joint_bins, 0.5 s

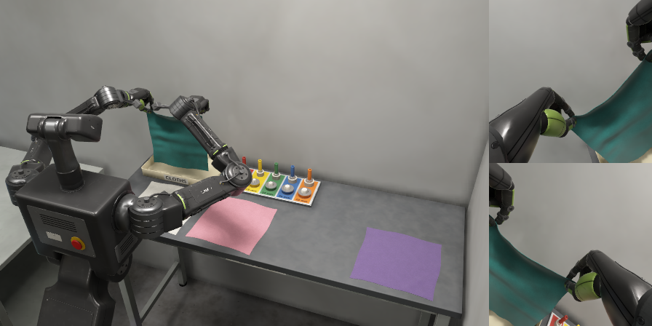R joints 81 30 -51 104 39 -87 47, 592 -103 300, 41 7 -91, 90 13 41, 0, tips 15 44 123, 16 58 124, 7 44 66, -10 42 58, -22 41 52. L joints 85 32 -57 104 41 -85 52, 591 101 298, 41 -6 -91, -90 12 -42, 0, tips 15 -45 123, 16 -58 124, 7 -45 65, -10 -42 58, -22 -41 53. Torso joints 389. Base. Camera -782 -875 1172, 75 32 -57, 37 -93 -5

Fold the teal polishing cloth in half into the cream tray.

128 128 128 128 128 128 128 0 128 128 128 128 128 128 128 128 128 128 128 128 128 128 128 128 128 128 128 128 128 128 0 128 128 128 128 128 128 128 128 128 128 128 128 128 128 128 128 128 128 128
